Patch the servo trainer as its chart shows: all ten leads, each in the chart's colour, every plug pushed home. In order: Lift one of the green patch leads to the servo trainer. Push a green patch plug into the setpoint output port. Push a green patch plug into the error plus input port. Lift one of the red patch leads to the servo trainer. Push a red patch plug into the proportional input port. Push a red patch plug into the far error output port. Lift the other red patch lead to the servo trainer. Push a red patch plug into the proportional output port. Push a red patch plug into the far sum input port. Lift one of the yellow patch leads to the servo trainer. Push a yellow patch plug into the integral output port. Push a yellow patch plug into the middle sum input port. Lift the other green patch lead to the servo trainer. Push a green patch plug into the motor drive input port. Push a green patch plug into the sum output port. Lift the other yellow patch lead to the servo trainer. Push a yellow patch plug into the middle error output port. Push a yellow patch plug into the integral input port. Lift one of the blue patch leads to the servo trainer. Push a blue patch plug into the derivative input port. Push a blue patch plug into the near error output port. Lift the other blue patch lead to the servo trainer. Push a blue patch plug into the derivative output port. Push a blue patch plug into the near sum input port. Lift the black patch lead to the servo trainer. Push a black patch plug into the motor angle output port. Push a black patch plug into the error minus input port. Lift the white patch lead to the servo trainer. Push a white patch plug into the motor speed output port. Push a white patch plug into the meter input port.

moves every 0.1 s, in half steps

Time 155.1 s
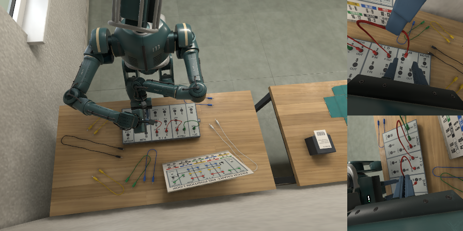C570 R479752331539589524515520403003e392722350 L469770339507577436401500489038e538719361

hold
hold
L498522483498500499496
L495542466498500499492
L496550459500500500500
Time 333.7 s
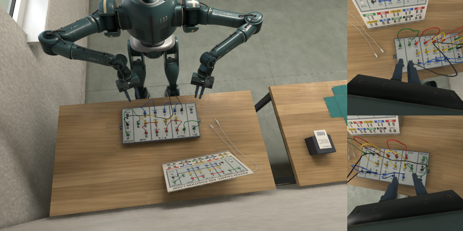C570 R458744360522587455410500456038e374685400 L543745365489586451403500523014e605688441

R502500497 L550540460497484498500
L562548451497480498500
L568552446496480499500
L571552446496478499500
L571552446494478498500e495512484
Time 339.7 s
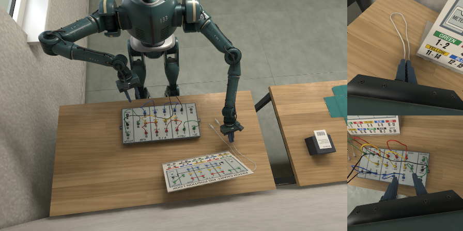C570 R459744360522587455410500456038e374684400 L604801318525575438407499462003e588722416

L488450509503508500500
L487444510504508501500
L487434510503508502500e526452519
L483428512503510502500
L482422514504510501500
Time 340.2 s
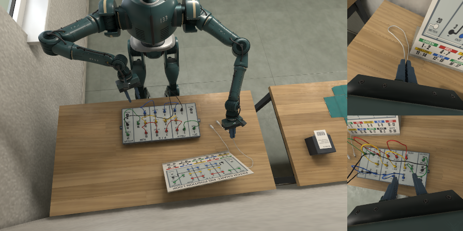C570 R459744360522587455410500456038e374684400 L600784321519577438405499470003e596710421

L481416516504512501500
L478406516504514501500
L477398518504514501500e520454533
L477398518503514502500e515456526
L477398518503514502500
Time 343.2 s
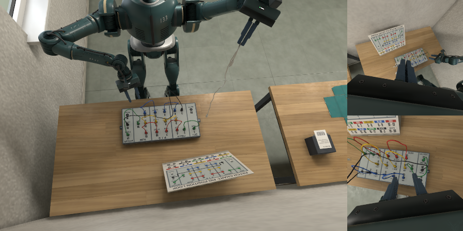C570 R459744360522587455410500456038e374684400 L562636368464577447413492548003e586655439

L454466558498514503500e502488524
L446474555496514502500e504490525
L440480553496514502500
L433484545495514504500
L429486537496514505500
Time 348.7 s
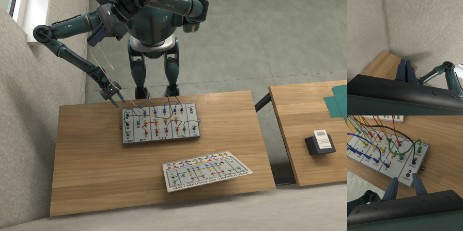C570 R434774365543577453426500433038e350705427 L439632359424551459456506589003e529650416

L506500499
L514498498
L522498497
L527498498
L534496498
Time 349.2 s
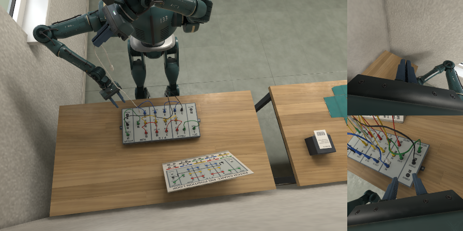C570 R434774365543577453426500433038e350705427 L444631358424551459456506589003e533650416

L540496497
L542496497
L542496497e532498504
L541496499e531498506
R500500500 L543494500e530500503
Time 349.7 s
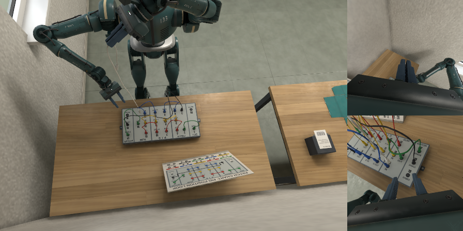C570 R434774365543577453426500433038e350705427 L456630358424550459455506589003e542650416

L542496501e532502501
L542496501e533502503
L541496506e535502504
L539496512e535500507
L534496518
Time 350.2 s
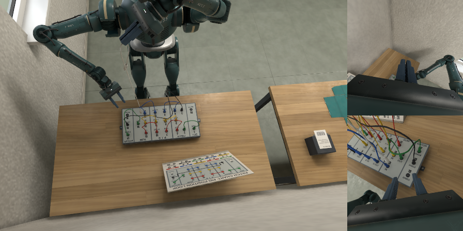C570 R434774364543577453426500433038e350705427 L467629360424550459455506589003e551651417

L527496521
L519496524
L509496527
L498496529
L489498527
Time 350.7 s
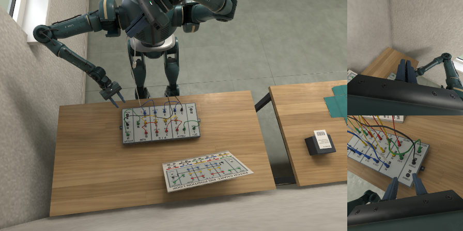C570 R434774365543577453426500433038e350705427 L469628367424550459455506589003e558650420

L482500524
L479498522
L476498519
L472500517
L472502511
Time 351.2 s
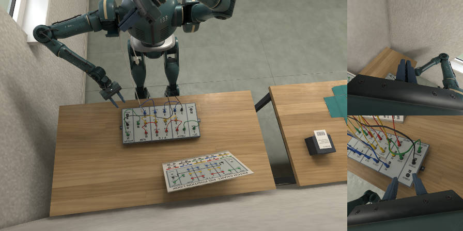C570 R434774365543577453426500433038e350705427 L463628372424551459456506589003e556648421

L469502504e479490504
L470500497
L467500490
L465504483
L463506479
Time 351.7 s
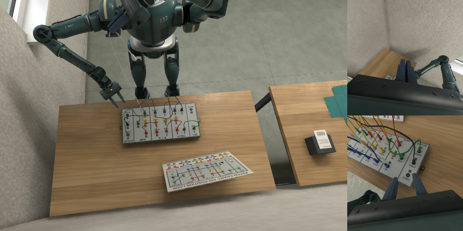C570 R434774364543577453426500433038e350705427 L454629370424551459456506589003e548647420

L462506477
L462504477
L468504476
L472504477
L477506478
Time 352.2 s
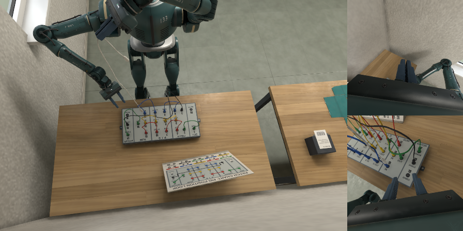C570 R434774364543577453426500433038e350705427 L445630363424551459456506589003e537648418

L478506479
L480504483
L482502487
L487502490
L488504493
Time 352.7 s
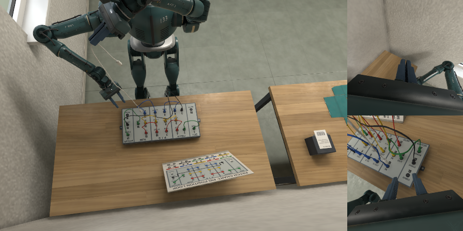C570 R434774365543577453426500433038e350705427 L441631359424551459456506589003e530650416

L491502496
L494502498
L496500499
hold
hold
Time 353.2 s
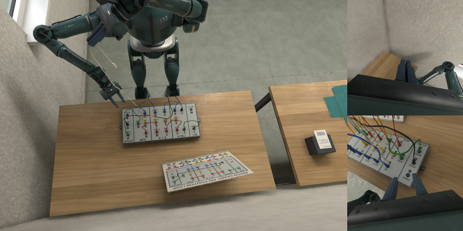C570 R434774364543577453426500433038e350705427 L439632359424551459456506589003e528650416

L502500501
hold
hold
hold
hold
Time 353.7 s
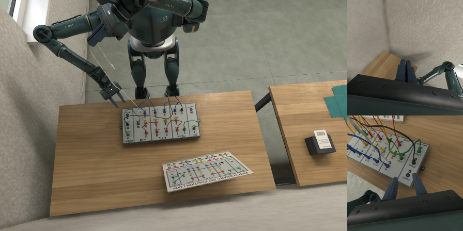C570 R434774364543577453426500433038e350705427 L440632359424551459456506589003e529650416

hold
hold
hold
hold
hold
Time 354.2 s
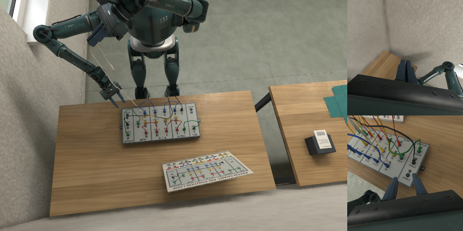C570 R434774364543577453426500433038e350705427 L440632359424551459456506589003e529650416

hold
hold
L504498501
L510496503499500502500e515494504
L518492503498500503500e525494504
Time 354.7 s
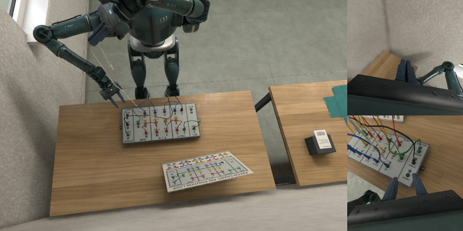C570 R434774364543577453426500433038e350705427 L440631359424550459456506589003e530650416

L525490504498500503500e532496501
L529486505496500505500e540498500
L534484505497500508500e544500501
L537482508496502509500e546502502
L540476507496502509500
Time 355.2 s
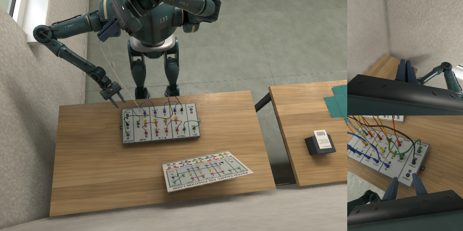C570 R434774365543577453426500433038e350705427 L449628361421544457455506589003e541649417

L540470510494500511500
L540464510493500512500
L540458510493500512500
L540454510494500515500
L536448512492500517500
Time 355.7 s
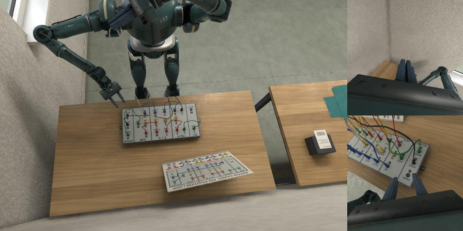C570 R434774364543577453426500433038e350705427 L461616364416530455455506589003e552650419

L532446511491500516500
L524442511491500516500e515492514
L519440512494500515500
L514436511492500517500
L507434510491500516500
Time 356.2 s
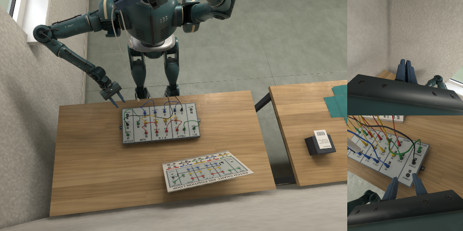C570 R434774365543577453426500433038e350705427 L466600367413514453454507588003e555648421

L501440508492500514500
L495446506493500512500
L489452504493500512500
L485456504493500512500
L480464503496500509500
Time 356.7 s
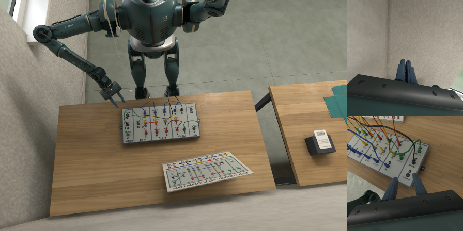C570 R434774364543577453426500433038e350705427 L464586368412502453453507588003e549646422

L476470502497500508500
L473478499495500506500
L470486497e472490507
L466498495e472492507
L465508493501500498500
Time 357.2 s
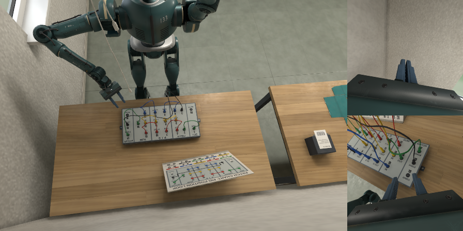C570 R434774364543577453426500433038e350705427 L457583368412498453453507588003e540643423

L463522489504500495500
L464530488505498494500
L466536485504498491500
L467542487506500489500
L471548485507500488500
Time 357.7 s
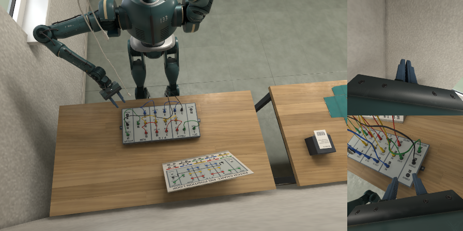C570 R434774365543577453426500433038e350705427 L447592364412507453453507588003e533644422

L475554486509500484500
L480560487509500482500
L482564487509500482500
L487568488510500480500
L488568489511500478500e494508495
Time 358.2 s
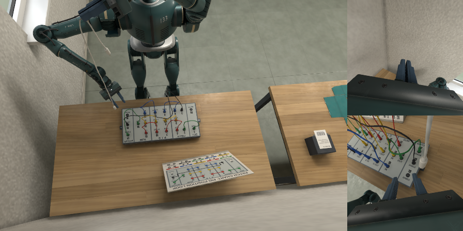C570 R434774364543577453426500433038e350705427 L442609360415526454454507589003e530647419

L490566493510500480500e495504496
L492560494510500483500e496506495
L496554495509500484500
L495550496509500484500
L497544498508500486500
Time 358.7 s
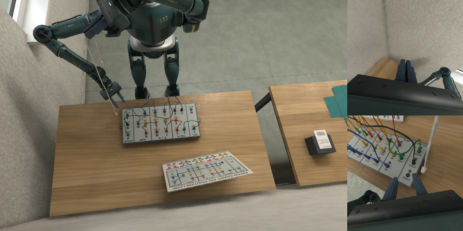C570 R434774364543577453426500433038e350705427 L440624359420543457455506589003e529649417

L498538499507500488500
L500530500504500491500
L500524500503500492500
L500518500502500494500
L500514500504500495500
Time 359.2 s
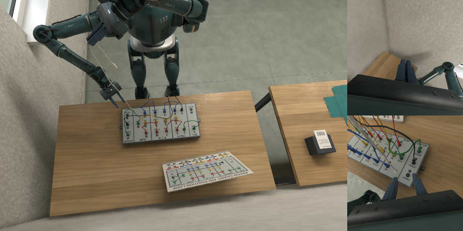C570 R434774365543577453426500433038e350705427 L440631359424550459456506589003e529650416

L500508500
hold
hold
hold
hold
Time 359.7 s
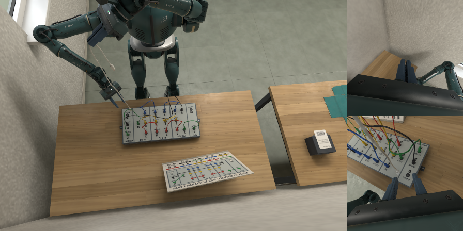C570 R434774365543577453426500433038e350705427 L440632359424551459456506590003e528650416

hold
hold
hold
hold
hold
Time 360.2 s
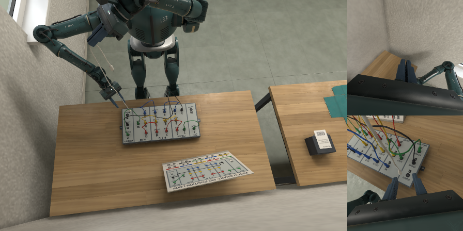C570 R434774365543577453426500433038e350705427 L440632359424551459456506590003e528650416

hold
hold
hold
hold
hold
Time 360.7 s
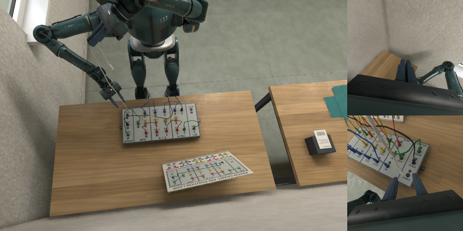C570 R434774364543577453426500433038e350705427 L440632359424551459456506590003e528650416

hold
hold
hold
hold
hold
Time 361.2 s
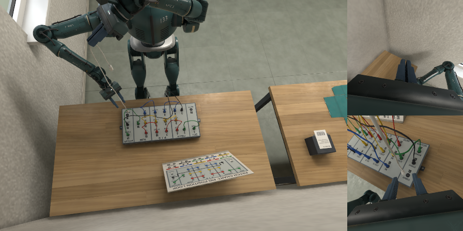C570 R434774365543577453426500433038e350705427 L440632359424551459456506590003e528650416

hold
hold
hold
hold
hold
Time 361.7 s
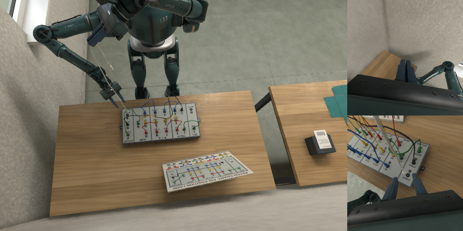C570 R434774365543577453426500433038e350705427 L440632359424551459456506590003e528650416

hold
hold
hold
hold
hold
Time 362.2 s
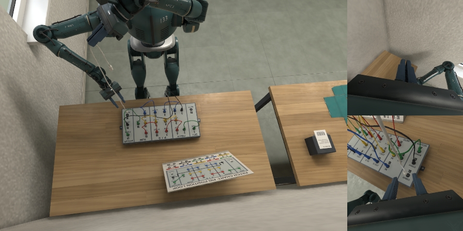C570 R434774365543577453426500433038e350705427 L440632359424551459456506590003e528650416

hold
hold
hold
hold
hold
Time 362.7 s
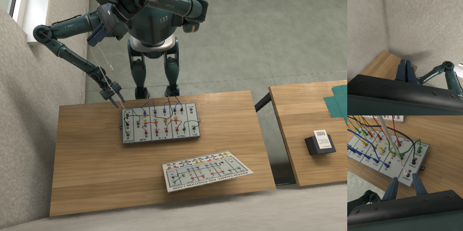C570 R434774365543577453426500433038e350705427 L440632359424551459456506590003e528650416

hold
hold
hold
hold
hold
hold
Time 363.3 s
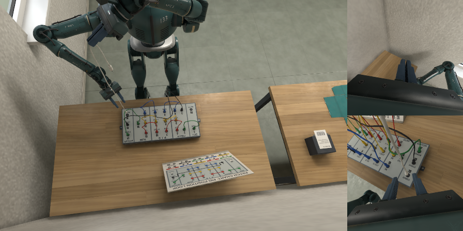C570 R434774365543577453426500433038e350705427 L440632359424551459456506590003e528650416

R505522494498500499492
R510544487
R516548482e520506457
R518538479
R520534477
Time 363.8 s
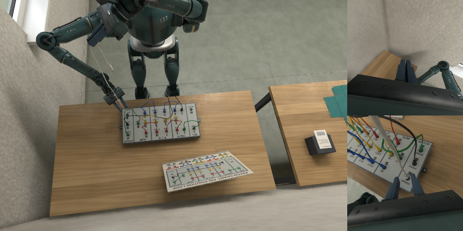C570 R438784360544576453426500433030e354707419 L440632359424551459456506589003e528650416

R519532482
R511520488
hold
R500500500
R500500500500500500470
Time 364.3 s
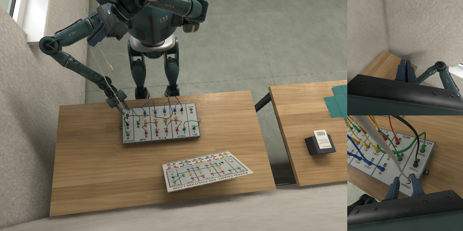C570 R440787358544576453426500433030e357709415 L440632359424551459456506589003e529650416

R500500500
hold
hold
hold
hold
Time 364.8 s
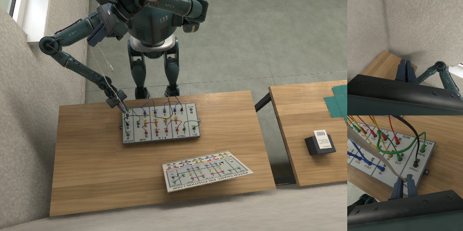C570 R440787358544576453426500432012e357709415 L440632359424551459456506590003e529650416

hold
hold
hold
hold
hold
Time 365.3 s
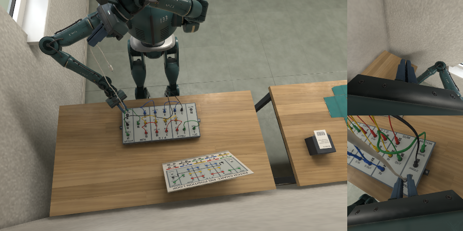C570 R440787358544576453426500432012e357709415 L440632359424551459456506590003e529650416

hold
R501514496 L500516500
R500526493 L500530497
R500528493502500501500 L501538496e530506493
R500522497 L501538496
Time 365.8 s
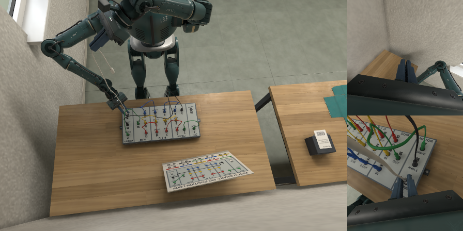C570 R440792357543577453426500432012e358711413 L440638358424551459456506589003e533651415

R500520503 L501536498
R499518502 L501534498
R500510500 L501522498
L500508500
hold
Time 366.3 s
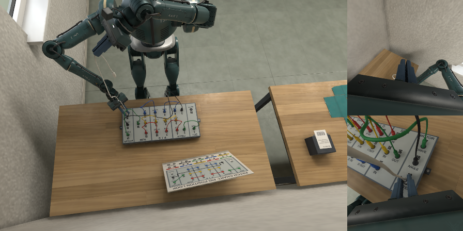C570 R440794357543577453426500432012e359713412 L440644358424551459456506589003e537653413

hold
hold
R498514499
R498522499
R498526499
R498530499
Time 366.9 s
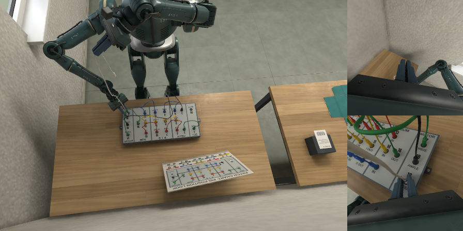C570 R440796357544576453426500432012e359714412 L440643358424551459456506589003e537653413

hold
R497520500
hold
hold
hold
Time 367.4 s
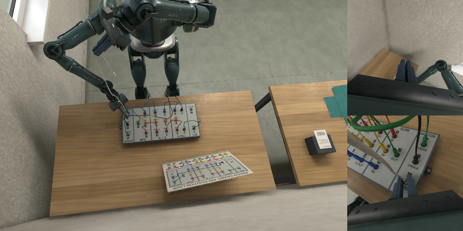C570 R440797357544576452426500432012e359715412 L440644358424551459456506589003e537653413

R497512500
R497506500502500501518
R497504500
hold
hold
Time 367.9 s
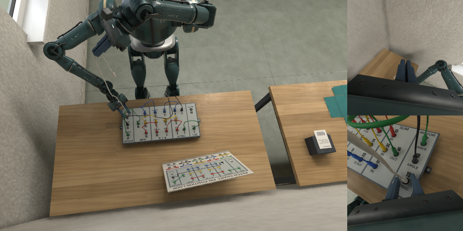C570 R439798357544577453426500432030e359715412 L440644358424551459456506589003e537653413

R500498500
R495488506
R488476516502500501508
R485464526 L507502500
R492458534 L519506502
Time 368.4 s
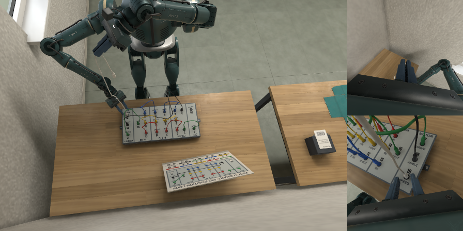C570 R437793360543577453426500432030e356712416 L440644358424551459456506590003e538653413

R513460540 L530510500
R538466546498500499500e502500501 L539512502
R563476553e515510476 L549516505
R581482556e533520453 L559520505
R588484559e546528439 L569524505
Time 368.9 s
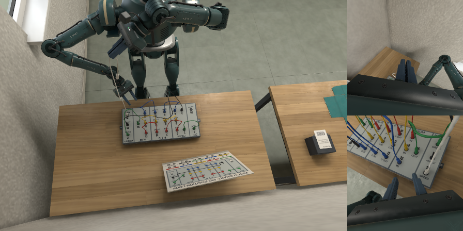C570 R452784375543577453426500432038e358713414 L453648359424551459456506589003e551655413

R588482556e558530433 L576528505
R590480550e574532425 L587530508e584526516
R594478541e591530423 L594532508e589530522
R599476532e605526424 L600538508e588538524
R599472525e615520431 L598540509e584544526
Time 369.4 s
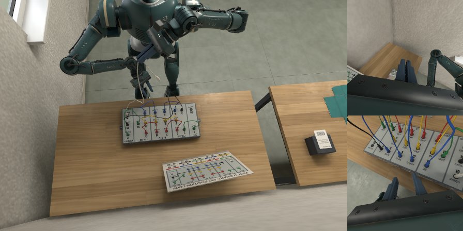C570 R477779387543577453426500432038e379721394 L478657361424551459455506589003e574663417

R599472522e619514442 L594542508e578546529
R600470520498500499500e622510452 L591546509e573546533
R601472519e621506463 L591548509e569550537
R599472515e616502475 L591550509e564552541
R599476502500500500500e605496484 L590554508500502500500e559554545
